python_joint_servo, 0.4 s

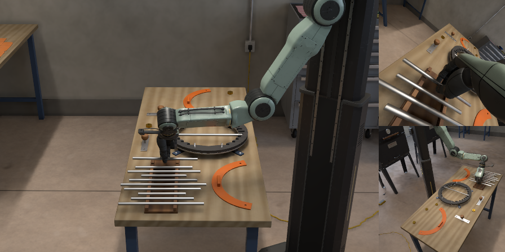R joints 46 24 66 -37 -94 96, 371 -479 55, 0 0 -100, -80 -60 0, 6, tips 19 44 148, 30 69 150, 8 69 150, -13 50 69. Torso joints 803. Base. Camera 1795 726 1140, -71 -54 -45, -60 80 0
arm.servo_j([0.802, 0.422, 1.150, -0.639, -1.648, 1.675])
arm.gripper.move(0.006)
arm.move_thumb(0.019, 0.044, 0.148)
arm.move_index(0.030, 0.069, 0.150)
arm.move_middle(0.008, 0.069, 0.150)
arm.move_ring(-0.013, 0.050, 0.069)
torso.move(0.803)
base.move(0.000, 0.000, 0.000)

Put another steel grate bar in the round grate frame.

arm.servo_j([0.906, 0.327, 1.464, -0.657, -1.762, 1.459])
arm.gripper.move(0.000)
arm.move_thumb(0.023, 0.068, 0.139)
arm.move_index(0.028, 0.057, 0.145)
arm.move_middle(0.007, 0.056, 0.144)
arm.move_ring(-0.013, 0.052, 0.067)
